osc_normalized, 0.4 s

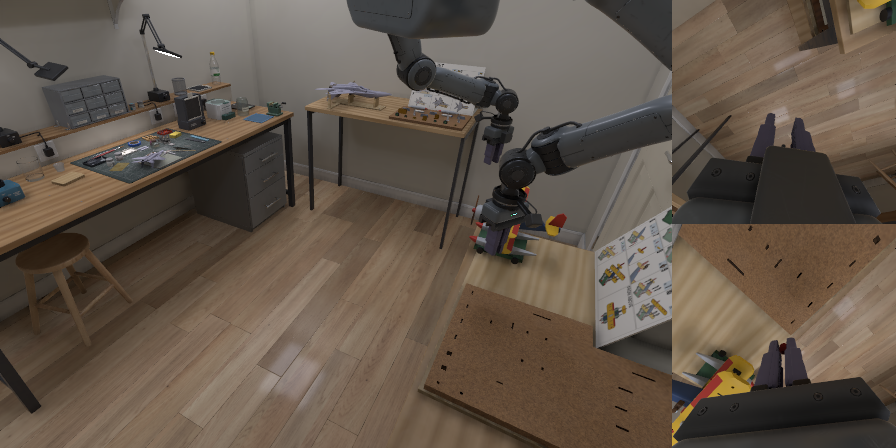R 144 -221 995, 1 0 -100, -100 -1 -1, 10. L 533 199 990, 0 0 -100, -100 -5 0, 26. Base. Camera -507 -730 1534, 35 76 -55, 91 -41 1

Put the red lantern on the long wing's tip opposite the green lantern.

[0.428, 0.274, 0.159, -0.001, 0.000, 0.713, 0.99, 0.000, 0.000, 0.000, 0.000, 0.000, 0.000, 0.45, 0.000, 0.000, 0.000]
